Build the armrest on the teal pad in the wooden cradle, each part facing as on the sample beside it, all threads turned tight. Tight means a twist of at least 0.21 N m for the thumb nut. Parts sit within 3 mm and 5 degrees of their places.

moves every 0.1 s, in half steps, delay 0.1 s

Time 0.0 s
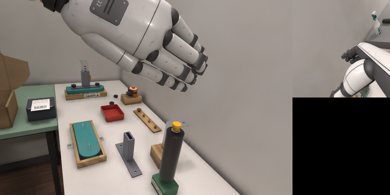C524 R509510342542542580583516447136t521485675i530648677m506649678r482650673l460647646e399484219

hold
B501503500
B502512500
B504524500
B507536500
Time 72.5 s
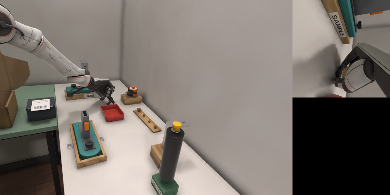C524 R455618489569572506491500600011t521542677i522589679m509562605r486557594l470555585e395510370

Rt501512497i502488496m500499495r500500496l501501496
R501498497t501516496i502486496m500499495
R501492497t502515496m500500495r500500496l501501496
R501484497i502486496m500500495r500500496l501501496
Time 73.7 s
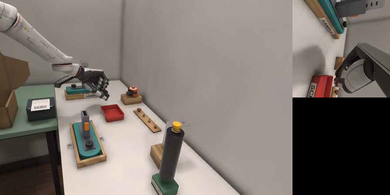C524 R448599468569572497506499600010t521543676i522587678m509563591r486558581l469559573e387492352

R479478402496522501500t502513496i502488496r499502499
R479482402496522501500t502515496i502486496m500501499r499502499
R478486400497522499500
R478488400498522501500
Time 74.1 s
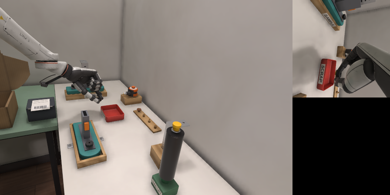C524 R444595446568572486521499598010t521544676i522587678m509564589r485561580l469559572e382485338

R479494402498522501500r500501499
R479498399497522499500
R479504399496520501500
R481510405496520501500
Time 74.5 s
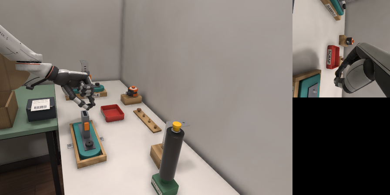C524 R439594425565572477534499594010t521544676i522587678m509564589r486561579l469559572e379481326

R486524423497518499500
R491534446497512499500
R496536472
R501530490498504501500
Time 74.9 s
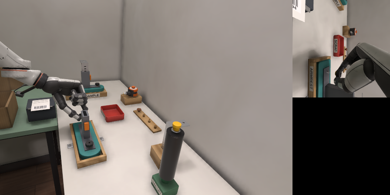C524 R436601412563572472541499591010t521544676i522587678m509564589r486561579l469559572e378480324

R502518499
Rt501510498i501491498
Rt501506499i501495499
hold
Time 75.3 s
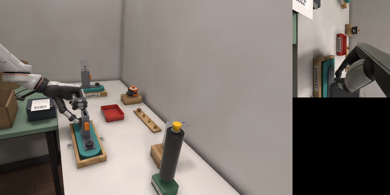C524 R437603412563572471542500591011t521544676i522588678m509564589r486561579l469559572e378481326

Ri501494498m500500501r500500501
R501504502
R503508505
R502510503
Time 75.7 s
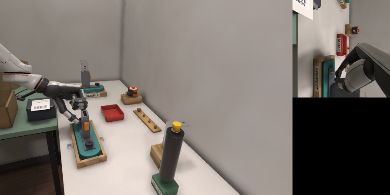C524 R437604413563572471542500591011t521543677i522588678m510564590r486561580l469559572e378481327

R502508499
R501506497
R501506497
hold
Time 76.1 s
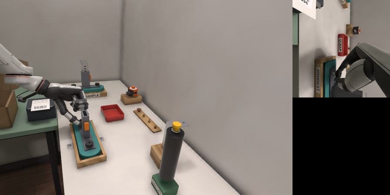C524 R437606413563572471542500591011t521543677i522588678m510564590r486561580l469559572e379482329

hold
hold
R500502500
R500504500
hold
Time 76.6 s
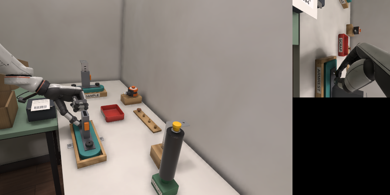C524 R437607413563572471542500591011t521543677i522588678m510564590r486561580l469559572e379482330

hold
Rt502507498i501493498
Rt502509498i501492498r500500499
Rt502511497i501490497m500500499
R499496498t502513497i502488497
R501492497t502514496i502487496
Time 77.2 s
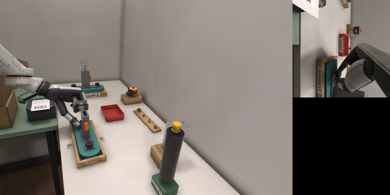C524 R437607413563572471542500591011t522544676i522587678m510564589r486561580l469559572e379482330

R498486494t502515496i502486496
R496480493
R497488495
R499500496t501512497i502489497
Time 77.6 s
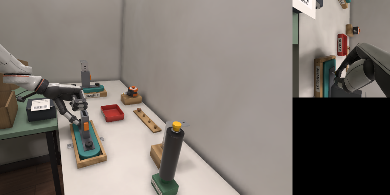C524 R436604413563572471542500591010t522544676i522587678m510564589r486561580l469559572e378481327

R501508497t500508498i501493498
R501508497t500506499i500495499
hold
Rt502507498i501493498m500500501
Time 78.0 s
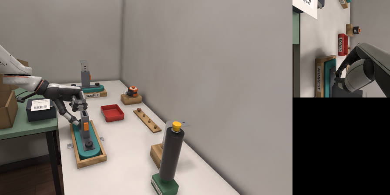C524 R436605413563572471542500591011t521544677i522588678m510564589r486561580l469559572e378481328

Rt502509498i501491498
Rt503510497i502490497
Rt503512497i502488497m500500499
R501498497t503514496i502486496
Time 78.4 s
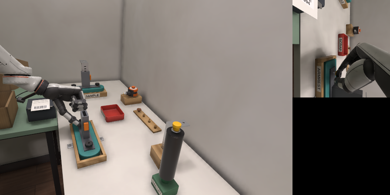C524 R436605413563572471542500591010t521544676i522588678m510564590r486561580l469559572e378481328

R501494497
R502494499t502514496
R504494499t501509498i501491498
R504498499t501505499i501494499
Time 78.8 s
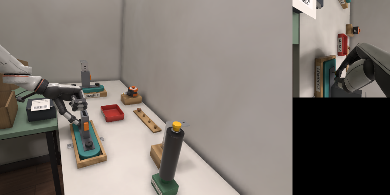C524 R437605413563572471542500591010t522544676i522588678m510564589r486561580l469559572e378481327

R502504499m499500501
R500508500
R499508498t500506498
hold
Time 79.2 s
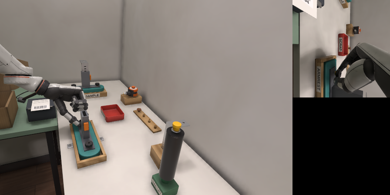C524 R437606413563572471542500591011t522544676i522588679m509564589r486561580l469559572e379482329

hold
R502498499
hold
hold
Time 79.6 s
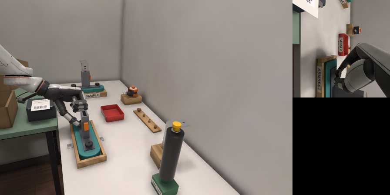C524 R437606413563572471542500591011t522544676i522588679m509564589r486561580l469559572e379482329

hold
Rt499492500i500499500m499500503l502500500
Ri500499500
Rt500491500i499500500m499500503
Rt500494500i500499500m500499503
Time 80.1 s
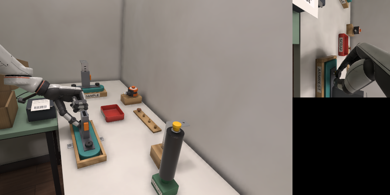C524 R437606413563572471542500591017t521537676i522589679m508563592r486561580l470559572e379482329

Rt500499500
Ri500499500
Rm500499502
hold
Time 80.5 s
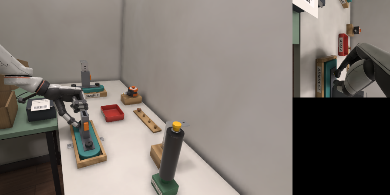C524 R437606413563572471542500591019t521535676i522589679m508561595r486561580l470559572e379482329

Rm500499502
Rm500499502
hold
Rm500499502
R496498498m500499502
R478500500
R469502501m499499502
R500502488m499499502
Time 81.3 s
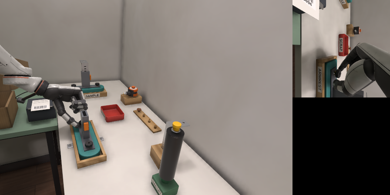C524 R434606413563572471542500591019t521535676i521592680m509559598r486561580l470559572e378482329

R538500478
R549500499m500499501
R532500527m500499501
R489498541m500499502
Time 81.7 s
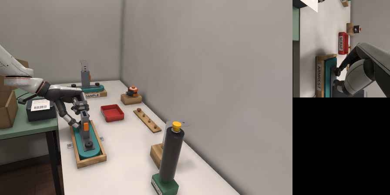C524 R440607413563572471542500591017t521535676i522589679m508557599r486561580l470559572e380482331

R455498530m500499502
R451496498t502506500m500499502
R471498466t502508500m500499502
R514500455t501504500m500499502
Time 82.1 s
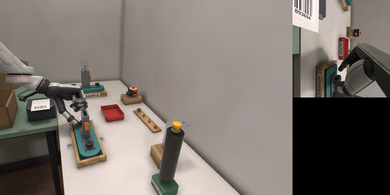C524 R433607416563572471542500591016t521535676i522589679m508556601r486561580l470559572e378482330

R546498468t500499500m500499502
R551500498m500499502
R530500528t499497500i500497499
R490498540m500499502
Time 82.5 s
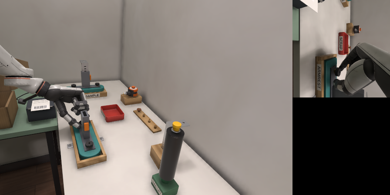C524 R440607413563572471542500591014t521536676i522589679m508554603r486561580l470559572e380482330

R455498530
R451498498t502505500m500499502
R469498468t503509499
R514498455t502504500m500499502
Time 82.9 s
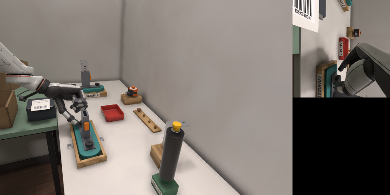C524 R433607416563572471542500591015t520535677i522589679m509553605r486561580l470559572e378482330

R546498465t500499500
R551502498m499499502
R530502528
R490498543i500499500m500499502
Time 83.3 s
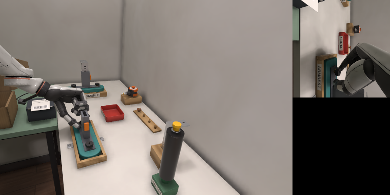C524 R440607413563572471542500591014t521535677i522590679m508552607r486561580l470559572e380482331

R455498530m500499502
R451496498t502505499m500499502
R471496466t503509499m500499502
R514498455t501504500m500499502
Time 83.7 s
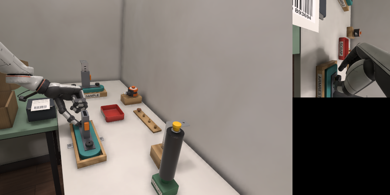C524 R433607416563572471542500591014t521535676i522590679m508550609r486561580l470559572e378482330

R545500466t500499500m500499502
R551502498m500499502
R532500527m500499502
R490498543m500500502
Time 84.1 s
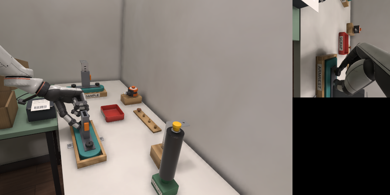C524 R440607413563572471542500591013t521535676i522590679m509549612r486561580l470559572e380482330

R453498531m500500503
R451496498t502505500
R471496466t503509500m499499502
R514500455t501504500m499499502
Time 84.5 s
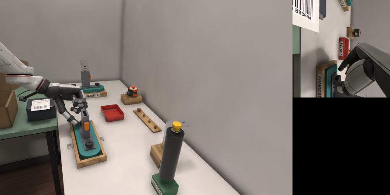C524 R433607416563572471542500591013t521534677i522590679m509548614r486561580l470559572e378482330

R546500468t500499500
R549500499m500500502
R530500528
R489498541i500499500
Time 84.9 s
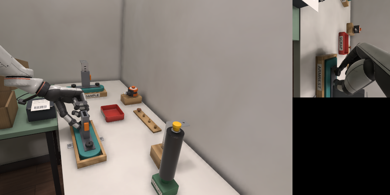C524 R440607413563572471542500591012t521535677i522590679m508547616r486561580l470559572e380482331

R455498530
R451496498t502505499
R472498468t503508499
R514500455t501503499
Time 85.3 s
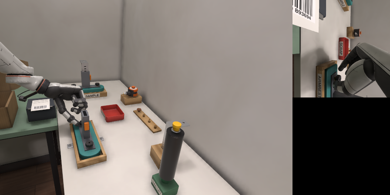C524 R433607416563572471542500591013t521535676i522591679m508547616r486561580l470559572e378482331

R545500466t500499500
R551500498
R531500530
R490498543
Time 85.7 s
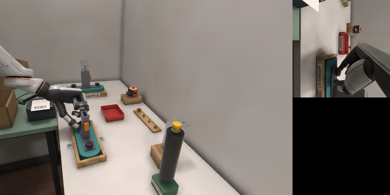C524 R440607413563572471542500591013t521535676i522591679m508547617r486561580l470559572e380482331

R455498530
R451496498t502506500
R469498468t503510499
R512500456t501504500
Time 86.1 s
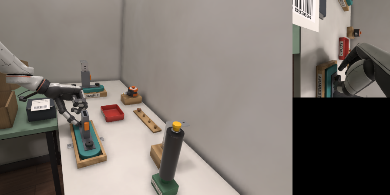C524 R433607416563572471542500591013t521535677i523591679m508547617r486561580l470559572e378482331

R545498466t500499500
R551500498
R530500528t499497500
R490498543
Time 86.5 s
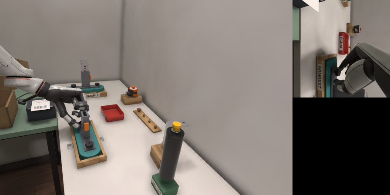C524 R440607413562572471542500591012t521535677i523591679m508547617r486561580l470559572e380482331

R456498531
R451496498t502505499
R466496470t503509499
R485498469t502504500
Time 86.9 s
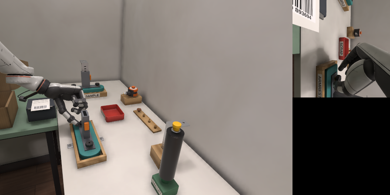C524 R433607416563572471542500591013t520534676i523591679m508547617r486561580l470559572e378482331

R496500486t500500501
Rt500497500
Rt499497500i500498499
R507498496
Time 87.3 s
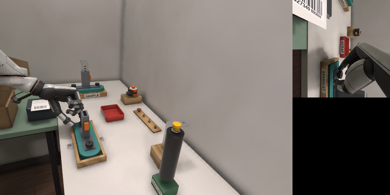C524 R431607413563572471542500591012t521535677i522591679m508547617r486561580l470559572e377482330

R530500483
R551500476i500498500
R553500497
R530500528i500497500
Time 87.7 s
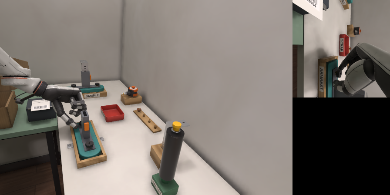C524 R439607411562572470542500591014t521534676i523591679m508547617r486561580l470559572e379482329

R486498540
R453498531
R451496498t502505500
R471496466t504510499
